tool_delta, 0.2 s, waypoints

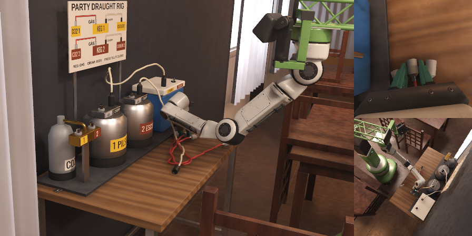R 79 677 1944, 19 85 49, 93 0 -36, 31. Camera 696, 2 29 96, 100 -6 0

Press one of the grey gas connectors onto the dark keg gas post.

R500500500500500500469
